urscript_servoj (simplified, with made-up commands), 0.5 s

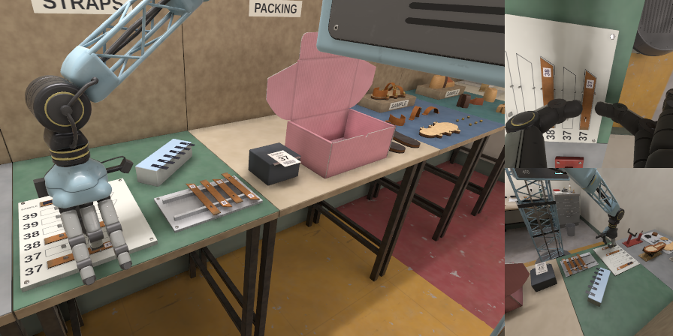R joints 7 92 54 96 86 -53 94, 578 349 46, -4 1 -100, -100 8 4, 19, tips 0 -22 158, 30 124 158, 0 20 161, -30 122 159. Torso joints 784. Base. Camera 12 442 496, 64 -60 -49, -66 -75 5
servoj([0.1224, 1.6124, 0.9342, 1.6694, 1.4997, -0.9289, 1.6460])
rq_move(224)
set_thumb([0.000, -0.022, 0.158])
set_index([0.030, 0.124, 0.158])
set_middle([0.000, 0.020, 0.161])
set_ring([-0.030, 0.122, 0.159])
set_torso([0.784])
set_base([0.000, 0.000, 0.0000])

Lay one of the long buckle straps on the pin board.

servoj([0.2684, 1.4315, 0.8322, 2.0553, 0.8946, -0.8414, 1.7341])
set_index([0.030, 0.125, 0.157])
set_ring([-0.030, 0.126, 0.156])
set_torso([0.779])
set_base([0.000, 0.000, -0.0001])
